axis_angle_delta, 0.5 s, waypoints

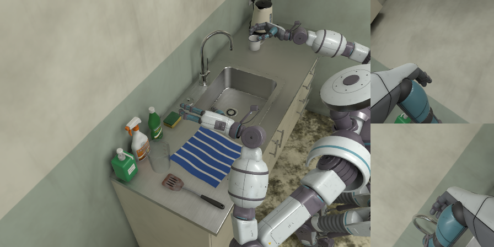R 725 -469 320, 55 84 -2, 84 -54 6, 55, tips 22 20 153, 30 96 155, 6 95 155. L 630 337 466, 84 -46 -30, -55 -72 -43, 119, tips 21 13 152, 30 -130 154, 6 -130 154. Camera 119 1133 1397, 41 -55 -73, -85 -52 -8

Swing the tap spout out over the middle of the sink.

right position: 4.4 0.1 -0.8; rotation: -0.87 -0.47 -0.11 15.4; gripper: 5.2; thumb: 0.0 0.2 0.0; index: 0.0 -0.1 -0.1; middle: 0.0 0.0 0.0
